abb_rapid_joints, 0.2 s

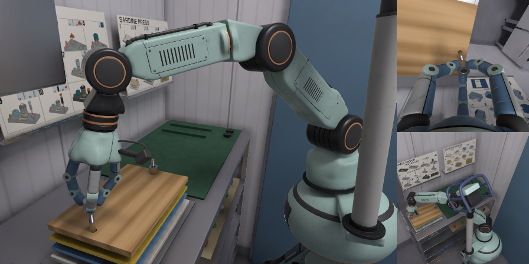R joints -48 41 57 -4 66 -21, 448 504 1075, 11 17 -98, 33 92 20, 18, tips 0 -15 147, 15 9 146, -17 10 146. Torso joints 280. Base. Camera 123 815 1381, 31 -88 -36, -94 -35 4
MoveAbsJ [-48.1,40.6,56.9,-4.2,66.0,-21.5], vmax, fine, tool0;
g_MoveTo 18.3;
Set_thumb [0.0,-15.1,146.7];
Set_index [14.8,9.1,146.1];
Set_middle [-16.5,9.6,146.3];
Set_torso [280.3];
Set_base [0.0,0.0,0.0];

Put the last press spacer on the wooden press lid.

MoveAbsJ [-48.1,41.0,57.5,-4.3,64.9,-21.4], vmax, fine, tool0;
g_MoveTo 3.7;
Set_thumb [0.0,-5.3,141.4];
Set_index [0.9,2.8,139.1];
Set_middle [-1.6,1.6,138.4];
